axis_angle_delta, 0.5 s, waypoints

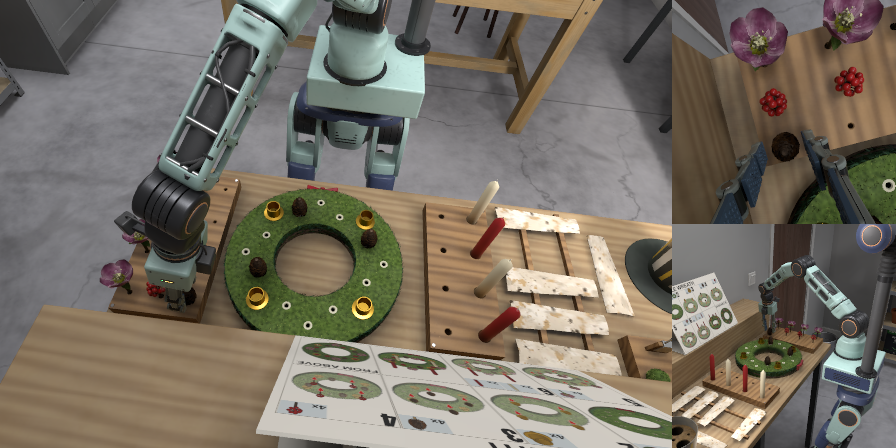R 591 -251 48, -1 -21 -98, -100 0 1, 46. Base. Camera 853 7 716, -56 0 -83, -11 99 7

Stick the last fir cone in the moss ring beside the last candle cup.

position: 0.0 0.0 -1.6; rotation: -0.24 -0.95 0.20 0.2; gripper: 2.7
base: 0.0 0.0 0.0
